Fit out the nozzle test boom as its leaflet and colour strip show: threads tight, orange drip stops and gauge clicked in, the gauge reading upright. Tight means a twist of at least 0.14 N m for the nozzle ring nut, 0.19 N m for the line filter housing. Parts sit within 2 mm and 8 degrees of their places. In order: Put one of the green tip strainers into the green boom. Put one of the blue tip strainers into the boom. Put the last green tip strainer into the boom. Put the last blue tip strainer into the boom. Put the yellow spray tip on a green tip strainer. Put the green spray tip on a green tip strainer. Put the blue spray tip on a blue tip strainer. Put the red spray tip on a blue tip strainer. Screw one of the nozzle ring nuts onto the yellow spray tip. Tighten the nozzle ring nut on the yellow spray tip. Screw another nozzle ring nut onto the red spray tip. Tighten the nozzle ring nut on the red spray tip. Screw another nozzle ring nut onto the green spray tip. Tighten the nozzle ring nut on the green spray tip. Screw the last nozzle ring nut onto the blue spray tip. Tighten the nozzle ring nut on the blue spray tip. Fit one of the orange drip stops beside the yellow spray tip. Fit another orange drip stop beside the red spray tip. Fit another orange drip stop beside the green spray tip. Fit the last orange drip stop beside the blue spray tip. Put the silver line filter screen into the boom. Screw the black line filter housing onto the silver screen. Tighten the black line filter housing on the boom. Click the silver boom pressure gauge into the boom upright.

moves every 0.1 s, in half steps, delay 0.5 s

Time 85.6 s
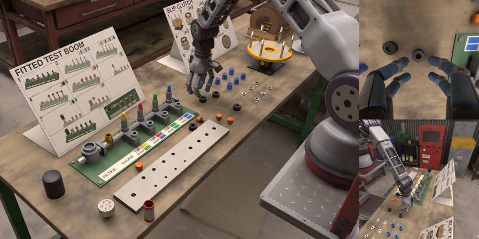C537 R525684539500600500437500422037t518473646i518526647m482526646r482474646e555551485

R502526499
R500526500t500501500i500498500m500499500r500501500
R500520500t500505500i500495500m500495500r500505500
R500512500t500508500i500495500
Rt500504500i500495500m500495500r500504500
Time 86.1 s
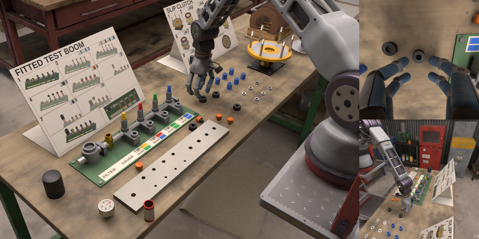C537 R525687539500600500437500422037t518473646i518526647m482526646r482474646e555552485

Rt500505500i500495500m500495500r500505500
Rt500499500i500499500m500496500
Rt500504499i500494498m500496499r500504499
Rt500510496i500485494m500488495r500512495
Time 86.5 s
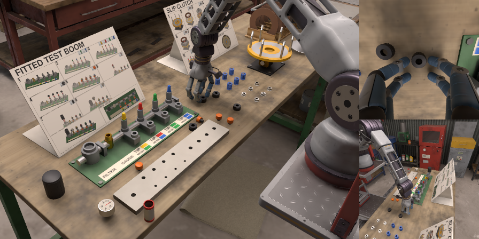C537 R525691539500600500437500422029t518478646i518523647m482523646r482477646e554555487

Rt500517493i500476490m500480491r500520491
R500498500t500518493i500476490m500481492r500519492
R494484494500496500500t500518493i500475490
R485466486500492500500
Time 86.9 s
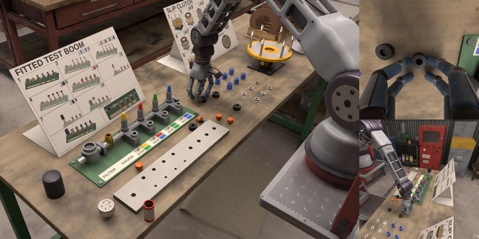C537 R525691539500600500437500422026t518479647i518521647m482517646r482482646e554555487

R471448474500484500500
R461436462500476500500
R452426454500472500500
R449424451500472500500
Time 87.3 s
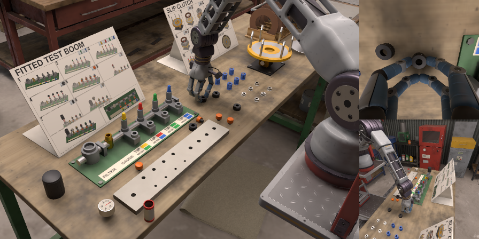C537 R524689538500600500439500421023t518481646i518520646m482506641r482494641e554554486

R446426448499470498500
R443432446500468500500
R439448439498464501500
R434464435498460501500
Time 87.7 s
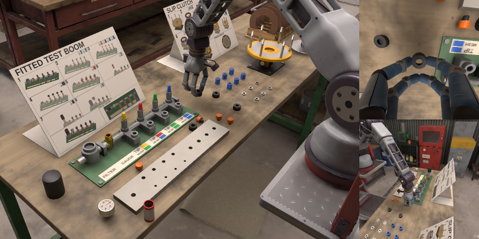C537 R517676531500600500451500413023t518481646i518520646m482506641r482494641e552544478

R426482431498458501500
R425492429500456500500
R423496428500456500500
R425496427500456500500
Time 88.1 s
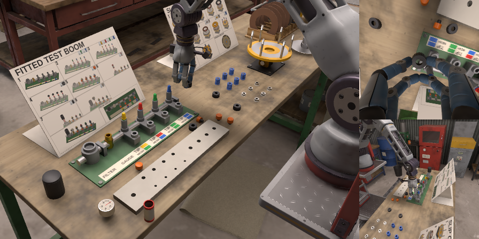C537 R503661517500600500477500403023t518481646i518520646m482506641r482494641e548534466

R425498427498456501500
R425498427498456501500
R425498429500458500500
R425498429500458500500
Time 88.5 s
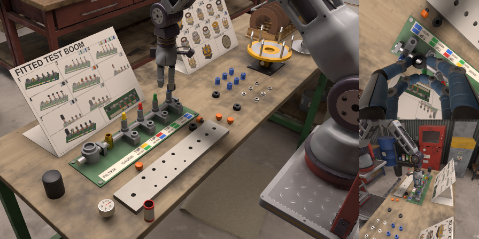C537 R489659503500600501506501400023t518481646i518520646m482506641r482494641e540533457

R429498432498458501500
R435498439498462501500
R449498451500470500500
R463500463501478502500
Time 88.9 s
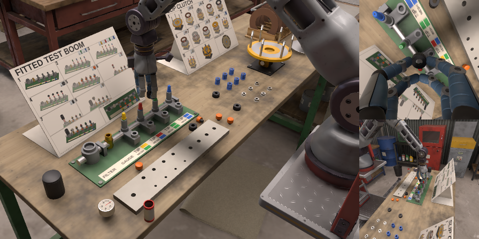C537 R472659488501600501538500407023t518481646i518520646m482506641r482494641e532534448

R481500481
R494500494
R498500501498500501500
hold
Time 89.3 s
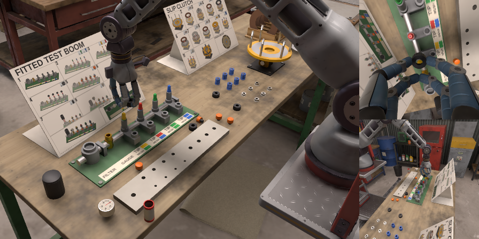C537 R458658475501600500562500421023t518481646i518520646m482506641r482494641e524538441

hold
R502514499
R501530502
R501536502
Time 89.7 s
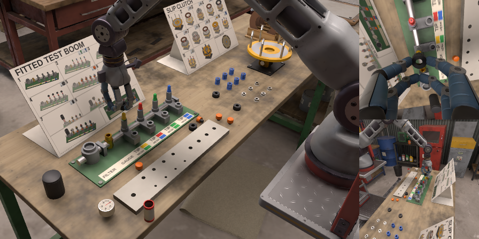C537 R456658472500600500565500424023t518481646i518520646m482506641r482494641e523538440

R501532502
R500524500
R500520500
R500516500
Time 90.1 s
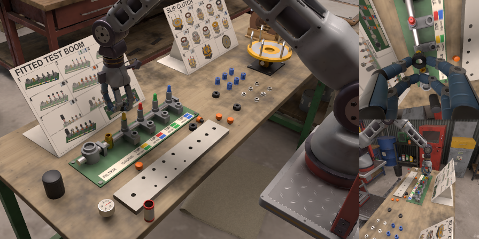C537 R456661472500600500565500424023t518481646i518520646m482506641r482494641e522540440

R500516500
R500514500
R500512500
R500510500
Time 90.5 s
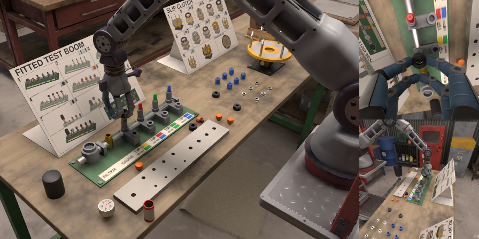C537 R456667472500600500565500424023t518481646i518520646m482506641r482494641e520543441

hold
hold
R498502507502548499500t500521491i500469486m500486493r500514493
R496502514502596499500t500530484i500457474m500474483r500526483
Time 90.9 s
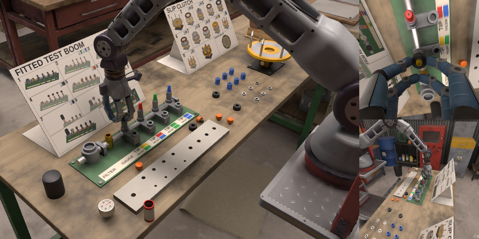C537 R456670472500600500565500424023t518481646i518520646m482506641r482494641e519545442

R497502518500616500500t500532483i500455472m500472481r500528481
R499502517500618500500t500533482i500454472m500472481r500528481
R503502518500618500500
R507502517500616500500
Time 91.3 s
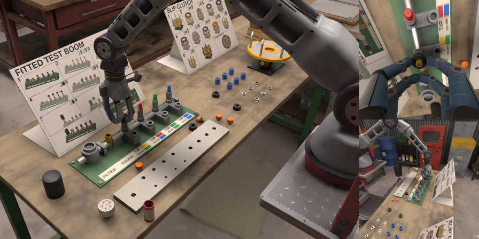C537 R455671473500600501546500411023t518481646i518520646m482505641r482495641e519546442

R511502513500616500500
R512502511502616499500
R515502508502616499500
R516502505500616500500
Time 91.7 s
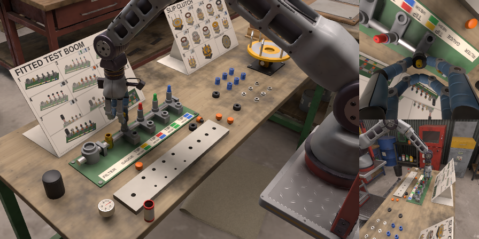C537 R455671476500600500472500404022t518482646i518520646m482505641r482495641e519547444

R517502501500618500500
R516500499500618500500
R515500495502616499500
R514502491501616497500
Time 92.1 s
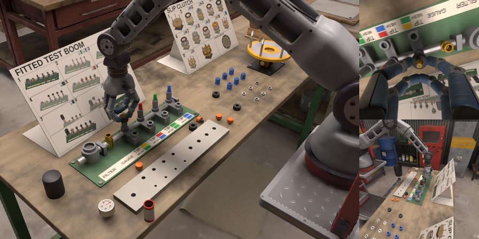C537 R458671479500600501405500469022t518482646i518520646m482505641r482495641e520546445

R511502488500618500500
R508502487500618500500
R506500486500616500500
R502500485501616497500
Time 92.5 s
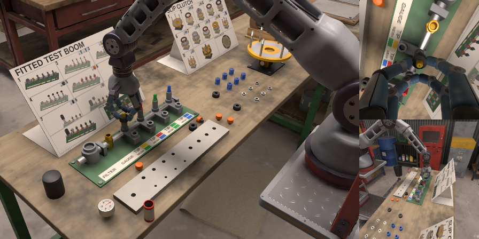C537 R461671479500600500410500543022t518482646i518520646m482505641r482495641e522544446

R497502484501618497500
R495502485500618500500
R491502486500616500500
R488502489502616499500
